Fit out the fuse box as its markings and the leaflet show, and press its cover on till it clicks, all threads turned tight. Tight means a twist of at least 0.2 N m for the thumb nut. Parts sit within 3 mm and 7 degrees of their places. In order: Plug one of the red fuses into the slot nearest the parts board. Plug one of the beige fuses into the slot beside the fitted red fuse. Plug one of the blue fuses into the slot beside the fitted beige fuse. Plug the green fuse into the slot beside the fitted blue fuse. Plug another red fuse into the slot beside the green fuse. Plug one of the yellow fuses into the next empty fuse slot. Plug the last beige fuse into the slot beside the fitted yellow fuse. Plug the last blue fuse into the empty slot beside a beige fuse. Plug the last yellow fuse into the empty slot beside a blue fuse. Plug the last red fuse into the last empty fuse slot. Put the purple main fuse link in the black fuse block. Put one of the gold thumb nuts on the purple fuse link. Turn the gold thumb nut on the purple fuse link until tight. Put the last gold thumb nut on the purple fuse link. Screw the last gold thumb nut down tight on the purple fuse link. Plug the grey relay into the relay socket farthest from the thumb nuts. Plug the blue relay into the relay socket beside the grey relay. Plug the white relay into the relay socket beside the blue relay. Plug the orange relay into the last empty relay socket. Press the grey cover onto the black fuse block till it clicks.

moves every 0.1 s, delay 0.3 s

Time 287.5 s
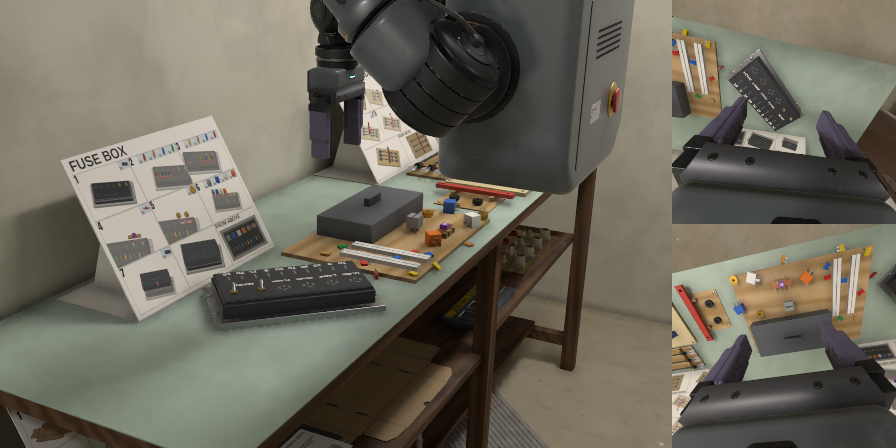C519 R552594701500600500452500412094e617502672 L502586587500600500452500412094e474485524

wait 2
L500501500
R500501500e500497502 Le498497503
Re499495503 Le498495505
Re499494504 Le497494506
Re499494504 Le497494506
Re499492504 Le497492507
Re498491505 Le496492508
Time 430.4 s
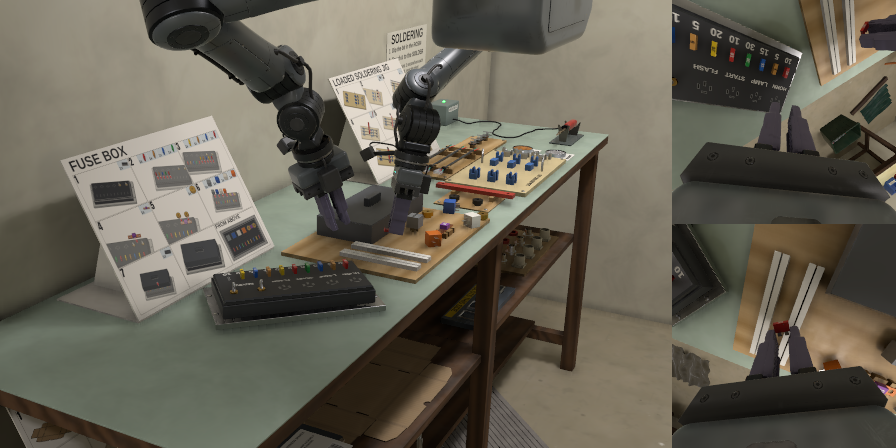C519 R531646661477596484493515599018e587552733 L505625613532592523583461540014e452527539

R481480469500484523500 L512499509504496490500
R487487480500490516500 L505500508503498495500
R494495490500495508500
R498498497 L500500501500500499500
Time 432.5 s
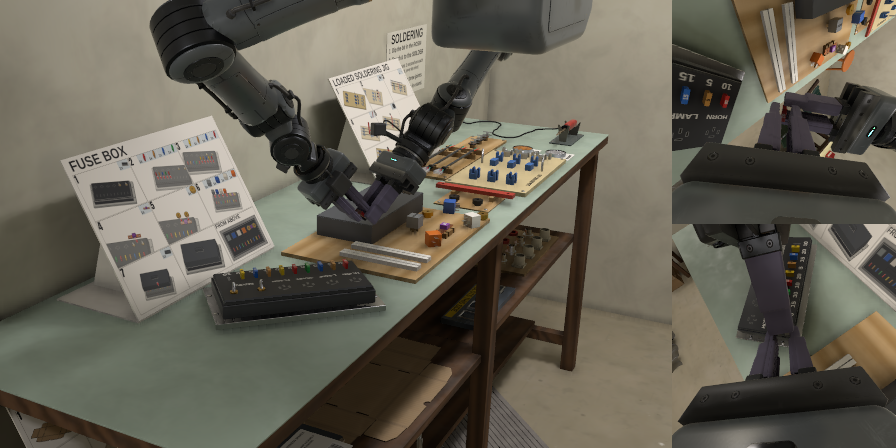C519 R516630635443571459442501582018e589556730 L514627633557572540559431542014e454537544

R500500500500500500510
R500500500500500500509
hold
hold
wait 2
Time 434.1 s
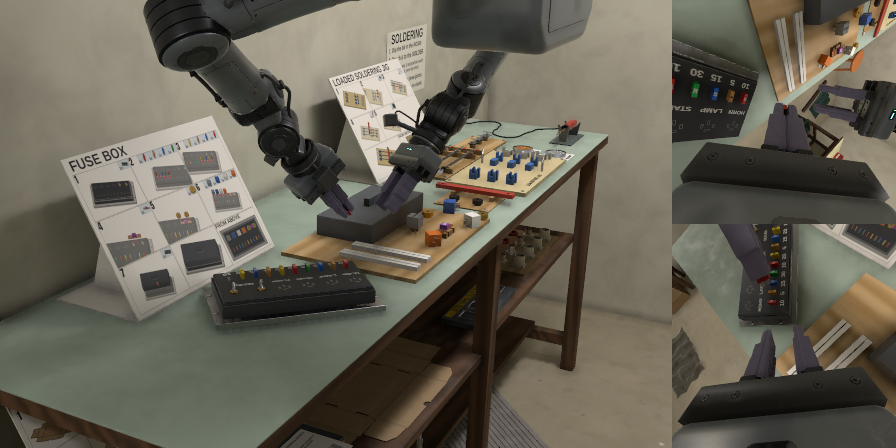C519 R527628646447576462460517590027e601547735 L506625629552577537565436542005e453532542

R544504541490529482500 L471509488495505511500
R544503542491529482500 L471510489495505511500
R543503542492530483500 L470509490495504511500
R544503541493531484500 L471509489495504511500e497490509
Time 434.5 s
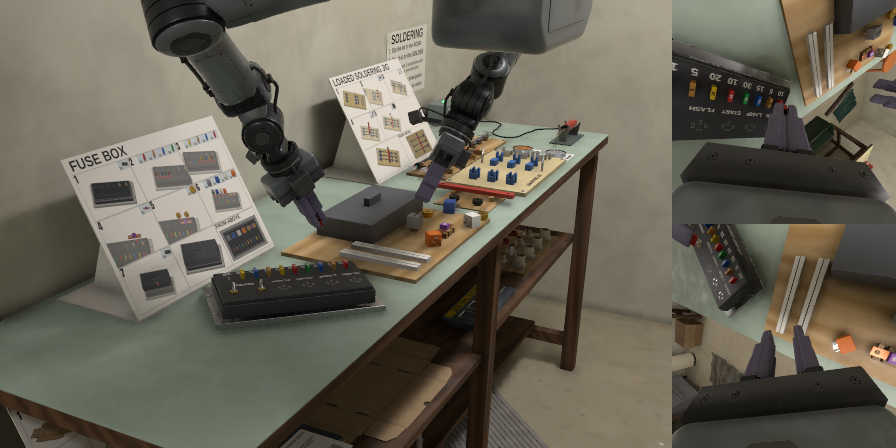C519 R547630665456584469507538592027e618531738 L493629624541587529576451541005e451528543

R545503541494531484500 L472508488495505511500
R544503542495531485500 L471508489494505510500
R544503542496532486500e518472490 L471508489494505510500
R545503542497532486500e516476489 L471509489494505510500
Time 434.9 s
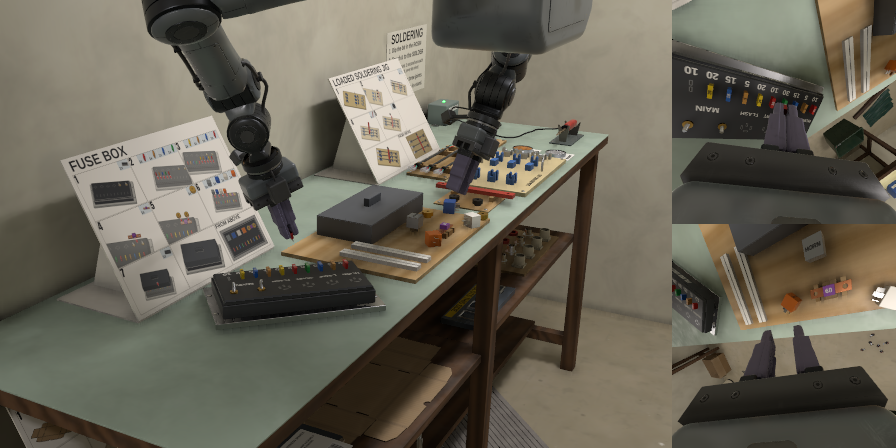C519 R569631685467592477562539568027e632510736 L479634619526595518587469538005e450523547

R544503541498532487500e513479490 L471508489494505510500
R544503542499533487500e510483491 L471508490494505510500
R544502542500534488500e509486491 L475509490495504509500
R545502542501534489500 L481510492496503507500e501506504
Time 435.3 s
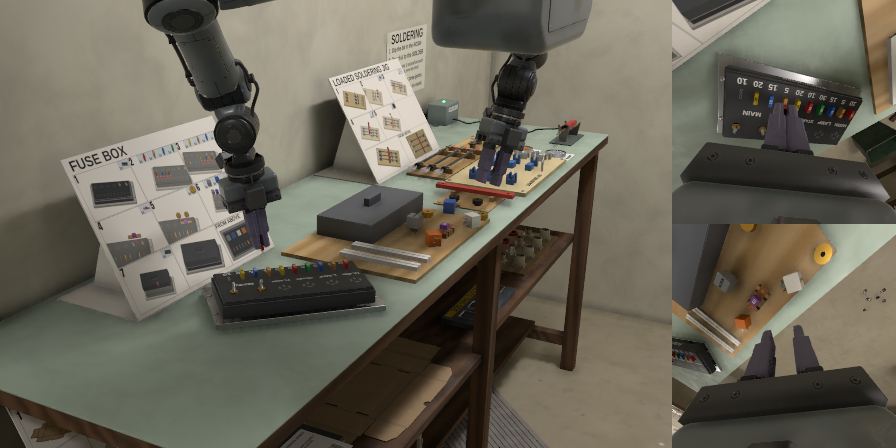C519 R588632704478596485593525527027e639499732 L466638614512599508593486533005e449521551

R544502542502533490500 L488511495497502504500e503514500
R543502540502532491500 L494512498
R539502537503529492500 L498510499500500501500
R529501527503522494500 L500506500
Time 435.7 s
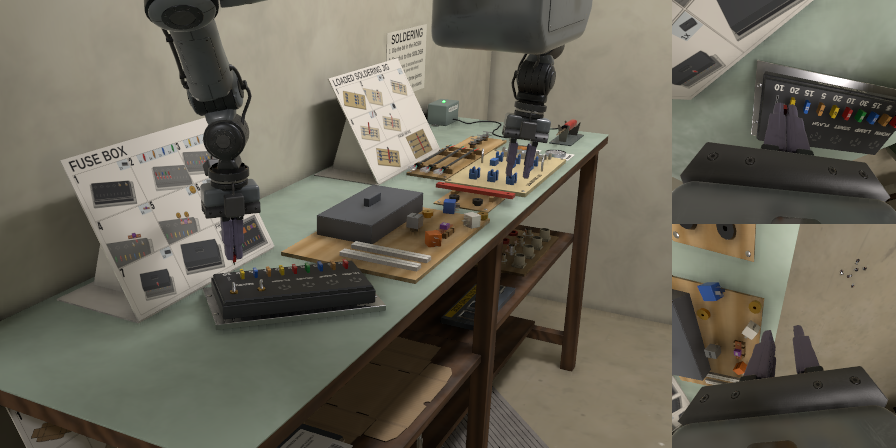C519 R605633720488599493598510483027e642494729 L457641610502600501596498529005e449522554

R518500517502514496500 L500503500
R509501508501507498500
R502501503
R500500500
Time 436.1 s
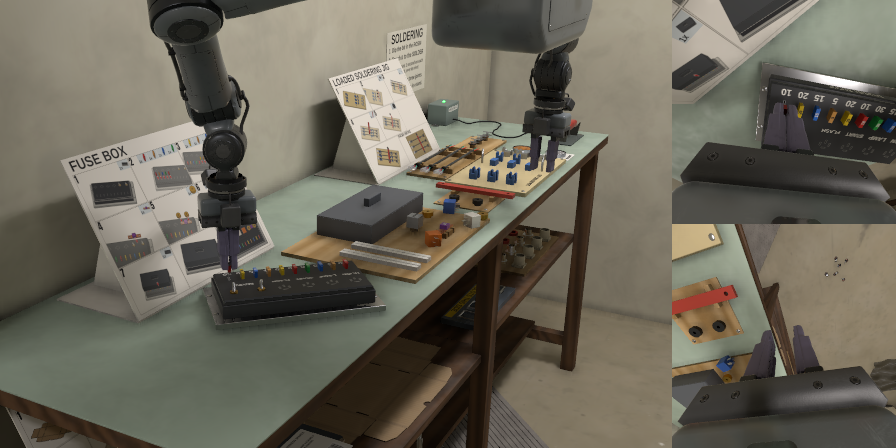C519 R621634736498600499583501444027e643492727 L455645609500600500596500528005e450526554

hold
hold
L500501500500500499500
L500502500
L500503500500500499500
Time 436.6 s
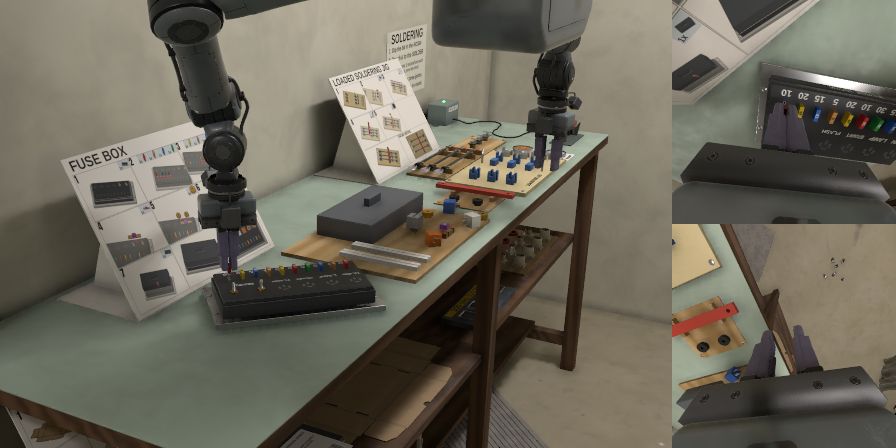C519 R624634738500600500579500439027e643492727 L455645610500600500596500528005e450526554

L500503500
L500504500
L501506499
L501506499
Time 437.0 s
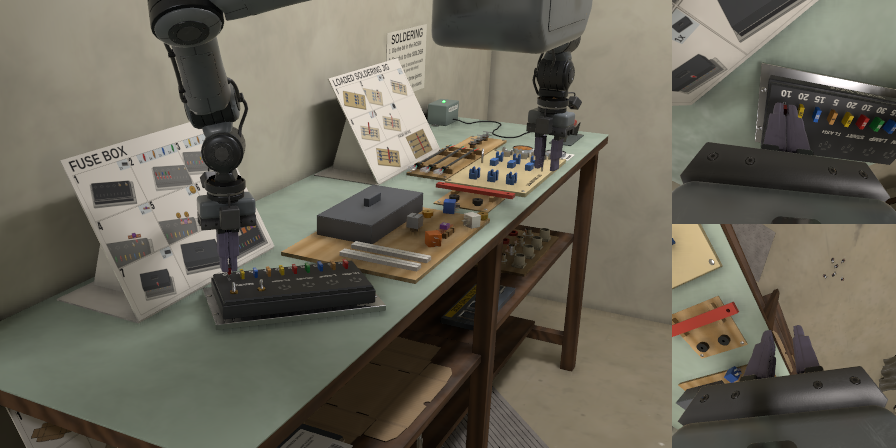C519 R624634738500600500579500439027e643492727 L455646609501600500596499528005e450527554

L501507499
L501508499
L501509499
hold
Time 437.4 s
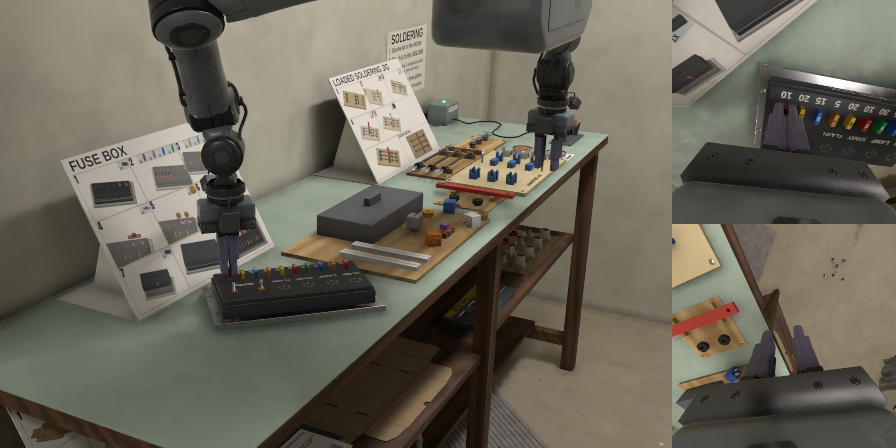C519 R624634738500600500579500439027e643492727 L455648609501600500596499528005e451528555

hold
L501502500
L501500500
hold
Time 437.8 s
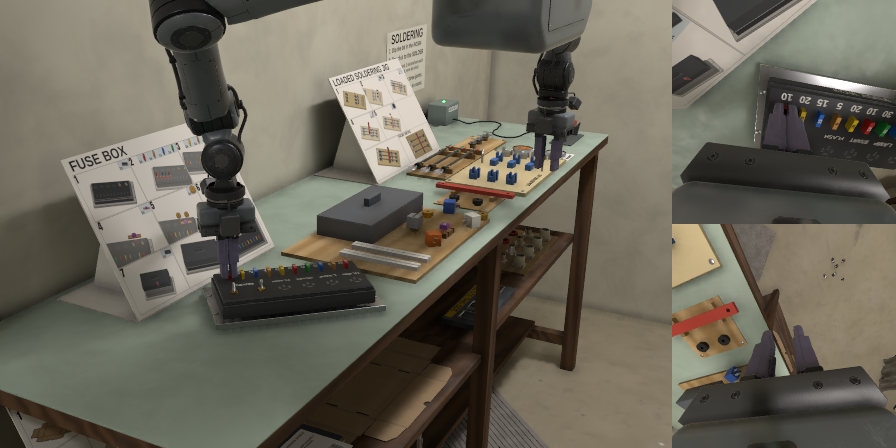C519 R624634738500600500579500439027e643492727 L455649609501600500596499528005e451529555

L500500500
hold
hold
L500500500500500500510
L500500500500500500509
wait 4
L500498500
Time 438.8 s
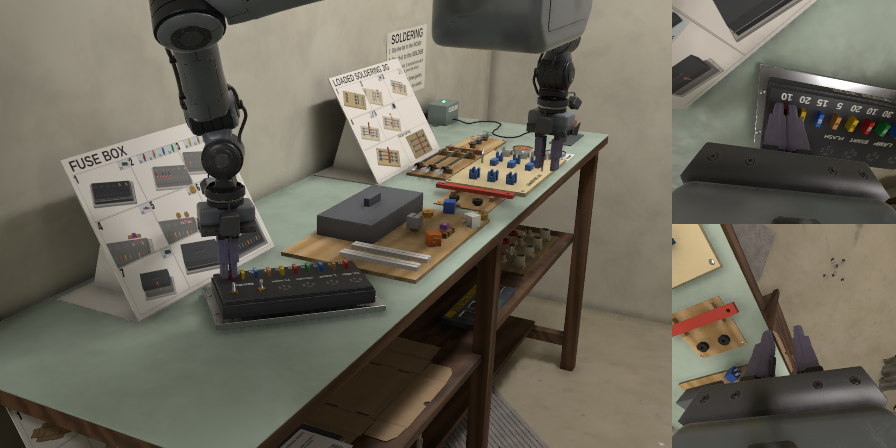C519 R624634738500600500579500439027e643492727 L455649609501600500596499528014e451529555

L500496500
R500500500500501500500 L500492500
L501488499
L505483492
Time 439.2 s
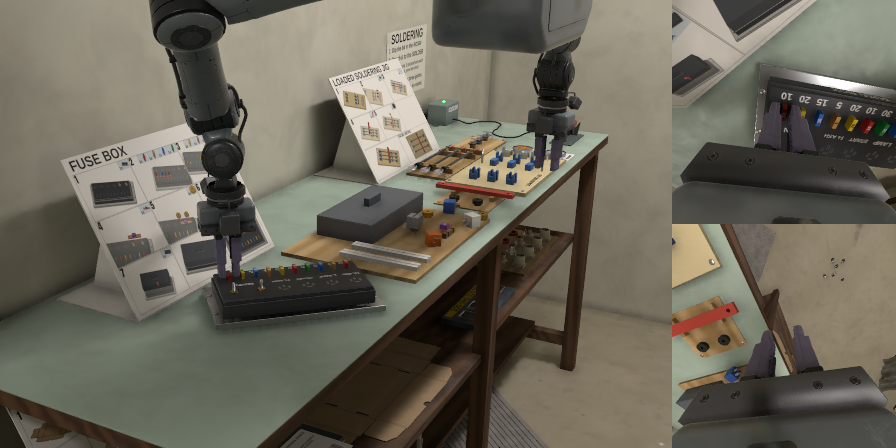C519 R624634738500600500579500439027e643492727 L455648609501600500596499528014e451528555

L511480482
L519479471
L525477462
L528477458500500501500e503483459
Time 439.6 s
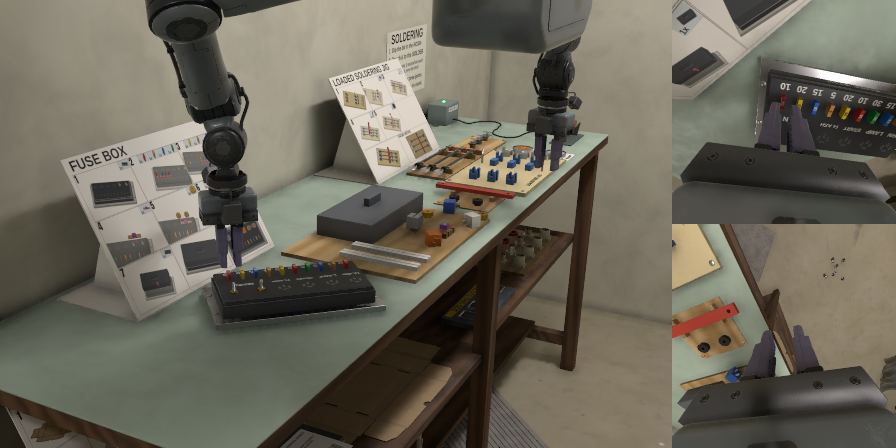C519 R624634738500600500579500438027e643492727 L458641606501600500596499528014e450524549

L527478459e506485458
L523481466e511497461
L516487476e510501470
L509493486e507501485
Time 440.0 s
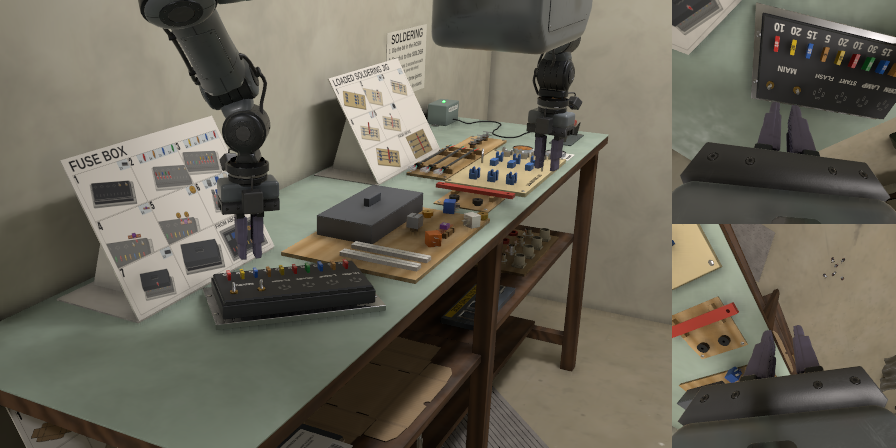C519 R624634738500600500579500438027e643492727 L469631589500600501596500528014e451517531

L504497495
hold
hold
hold
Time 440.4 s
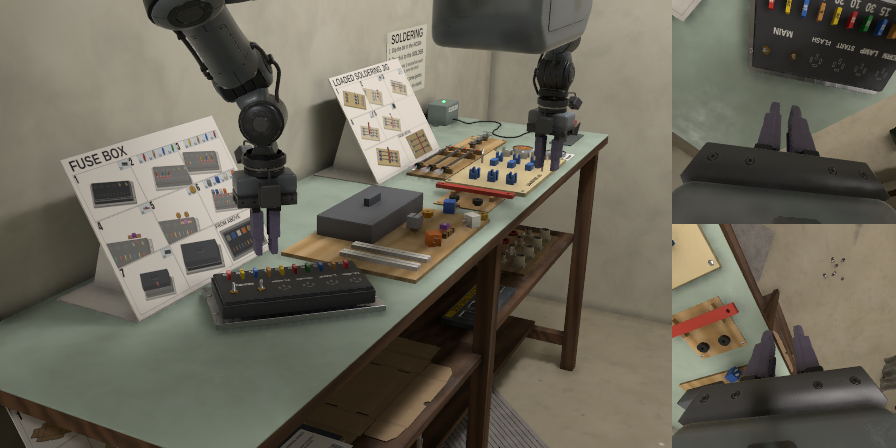C519 R624634738500600500579500438027e643492727 L474627582500600500596500528014e454517522

B501503501
B503512504
B507524508
B511536512
B513546516
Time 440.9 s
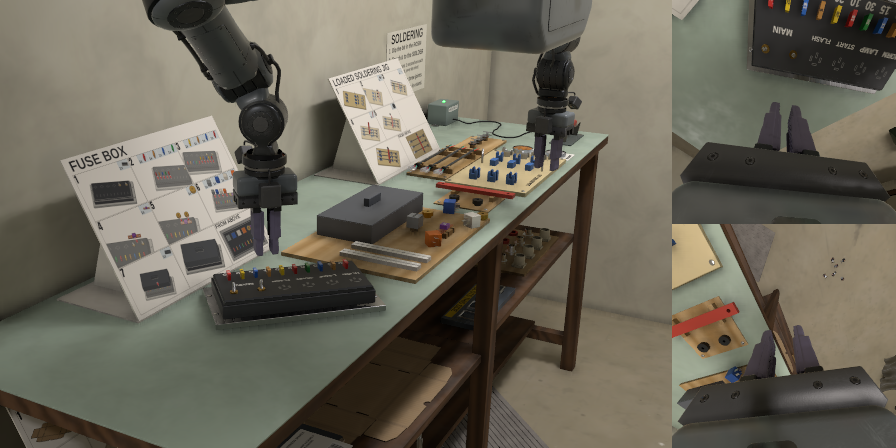C519 R622633738500600500579500439027e641492726 L473627580500600501596500528014e453517520

B515554519
B516559520
B517560520
B517559520
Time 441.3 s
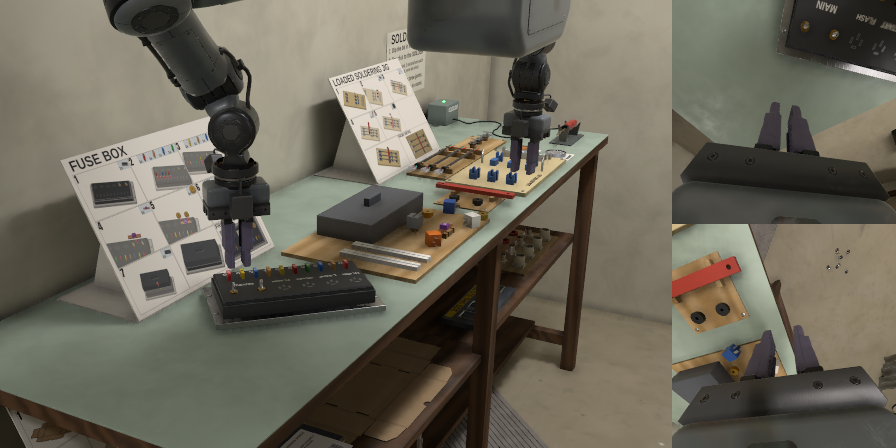C519 R605634727500600500581500442027e628492719 L462627564500600500595500532014e447517507

B516555519
B513548517
B511539514
B508528510
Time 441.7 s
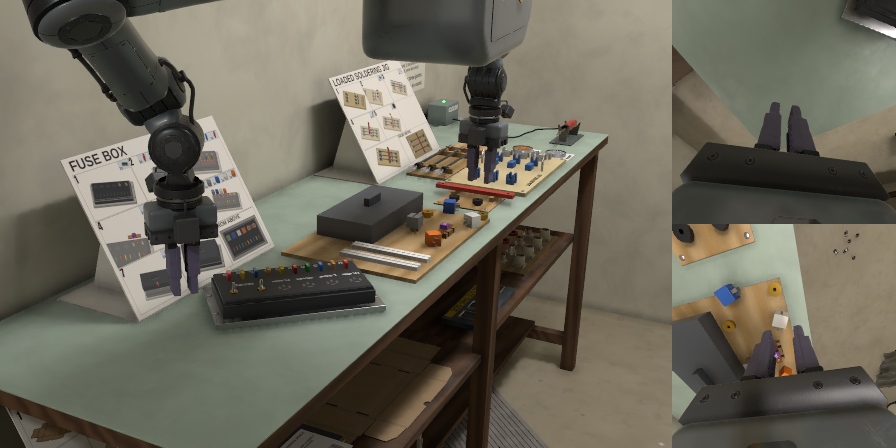C519 R578634709500600500585500447027e602492702 L446627538500600500593500538014e434517480

B505516505
hold
hold
hold
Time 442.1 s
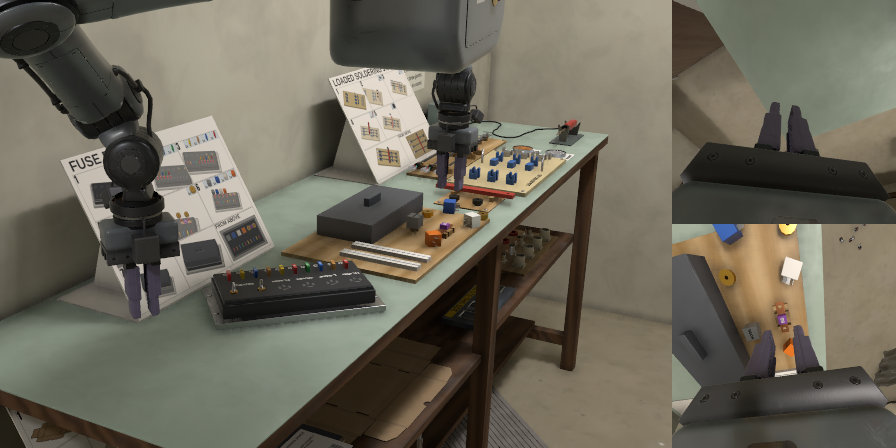C519 R562634697500600500587500450027e585492690 L437627521500600500591500541014e427517460

hold
L499500499
hold
hold
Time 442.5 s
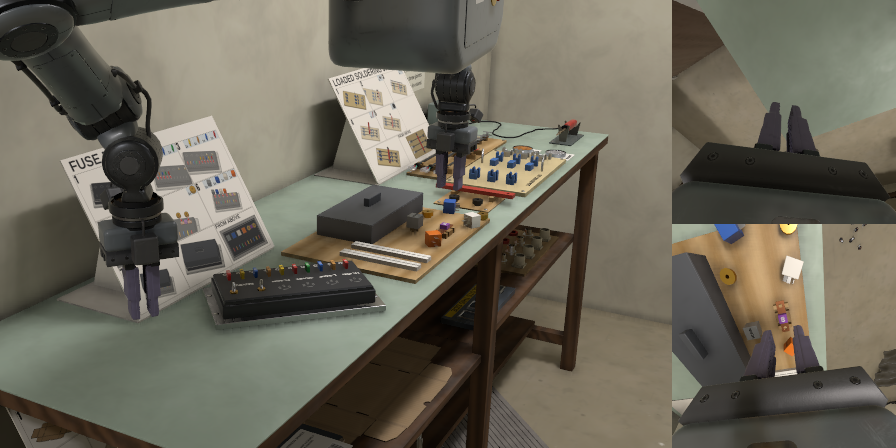C519 R563634698500600500587500450027e584492690 L437627521500600500591500541014e426517459

R499509499
R498518499
R498527498500499500500
R498531498
R498525498
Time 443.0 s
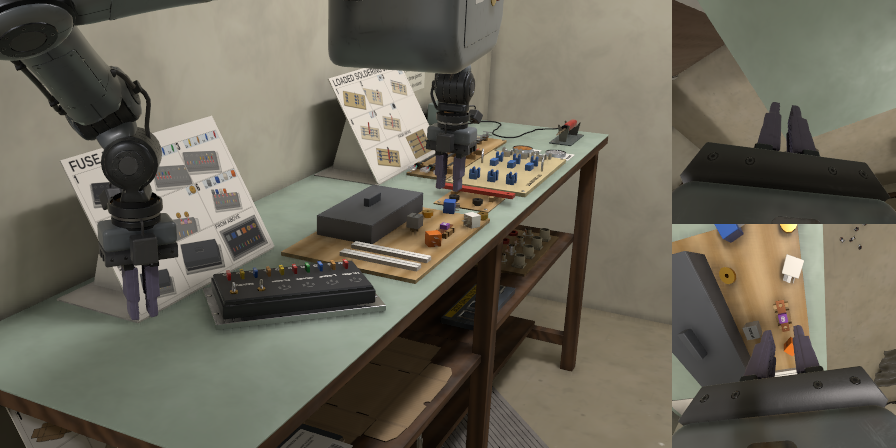C519 R562636697500600500587500450027e582495691 L437627521500600500591500541014e426517459

R499515499
R500506500
hold
hold
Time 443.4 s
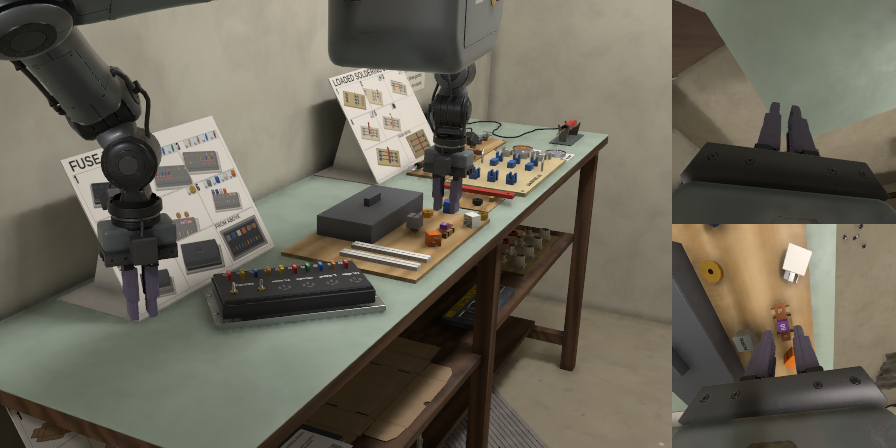C519 R561647696500600500587500451027e577503694 L437627521500600500591500541014e426517459

R500504500
R500508501500499500500
R500512501
R500514500
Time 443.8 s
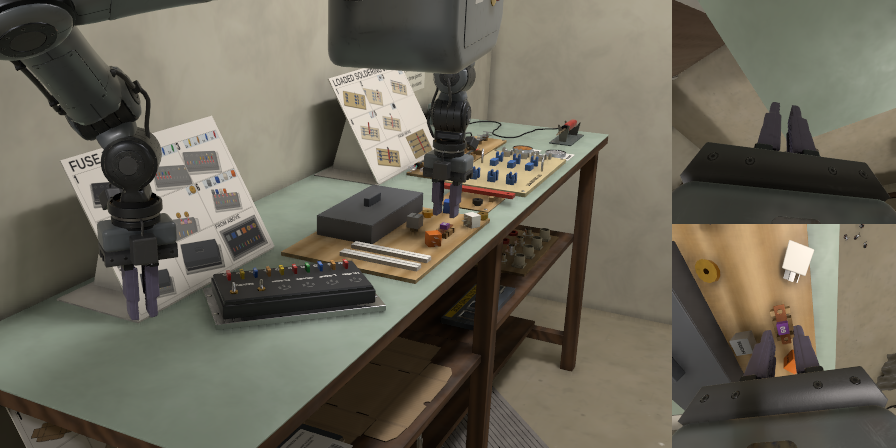C519 R561649696500600500587500451027e576504695 L437627521500600500591500541014e426517459

R500513500
R499509500
R500505500
R500502500
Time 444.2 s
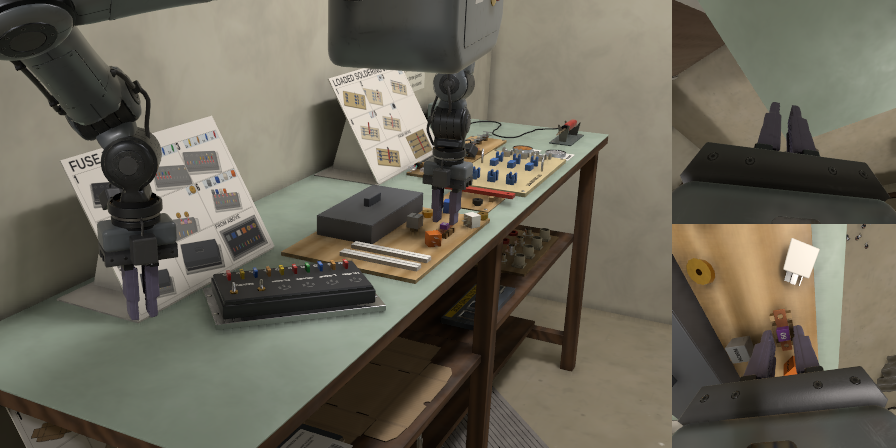C519 R562653697500600500588500452027e573509696 L437627521500600500591500541014e426517459

hold
hold
hold
R500500500500500500484
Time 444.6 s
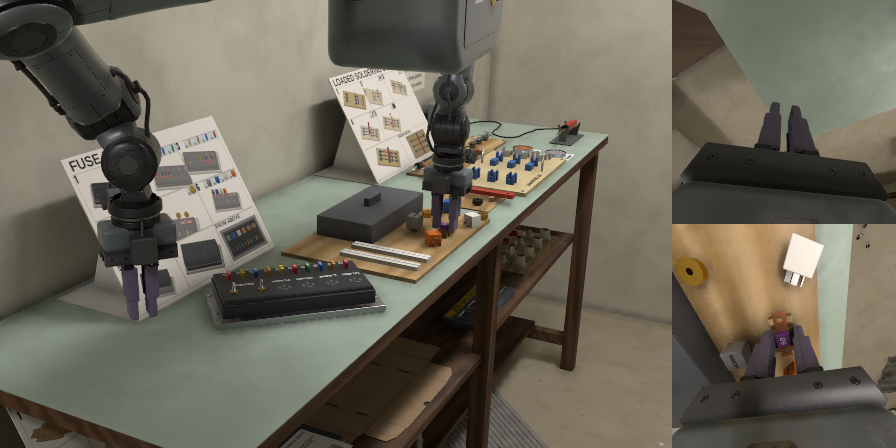C519 R561656697500600500588500452027e572511696 L437627521500600500591500541014e426517459

hold
hold
hold
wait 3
R500500500500500500494
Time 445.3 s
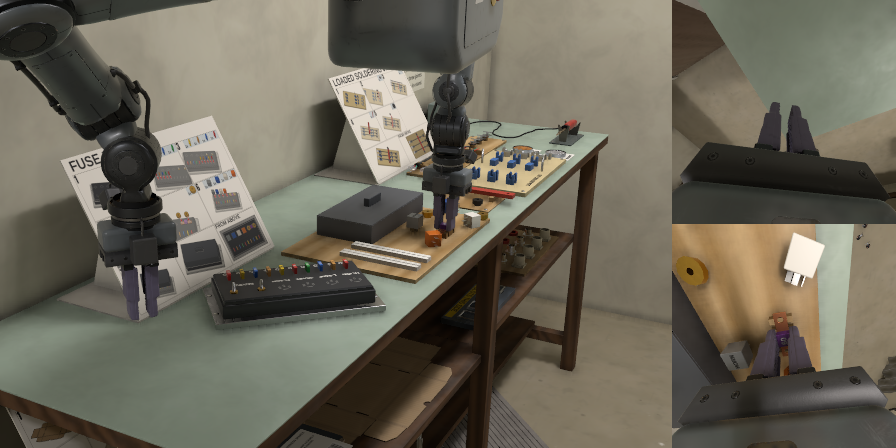C519 R561656697500600500588500452016e572511696 L437627521500600500591500541014e426517459

R500497500
R500493500
R497487497
R491480492500502500500
R482480482499504500500
R473485472499506500500
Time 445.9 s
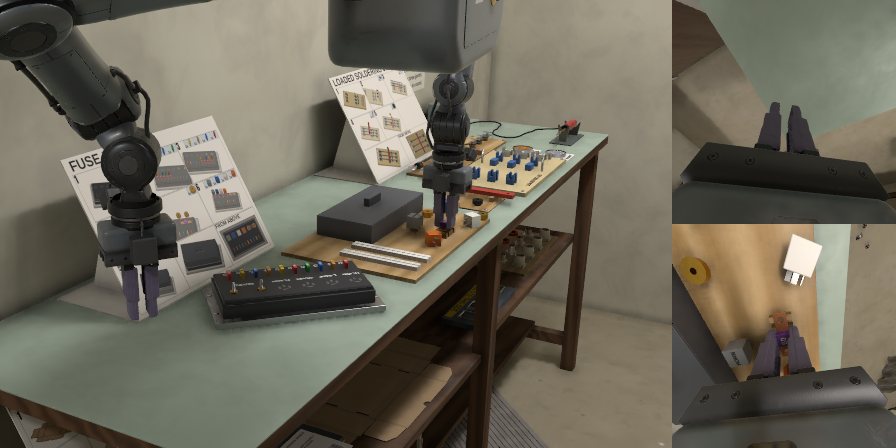C519 R561654696500600500588500452016e573510696 L437627521500600500591500541014e426517459

R465490463500508499500
R460494459500509499500
R458496458500509500500
R459497458499510500500
